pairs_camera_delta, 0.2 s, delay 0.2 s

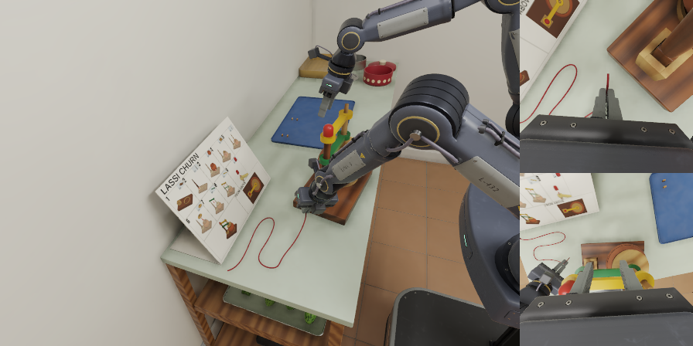R 199 -196 921, -14 67 72, 50 -58 64, 45. L 145 114 947, -17 46 87, 98 -1 19, 2. Base. Camera 781, -9 -77 -63

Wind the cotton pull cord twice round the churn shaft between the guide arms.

R: position x=-12 y=+17 z=+6 rotation rx=-0.2 ry=+1.2 rz=+0.4 | L: position x=+38 y=-38 z=-11 rotation rx=+13.5 ry=-12.0 rz=-1.2 grip=-2 | base forward=+0 left=+0 turn_left=+0.0
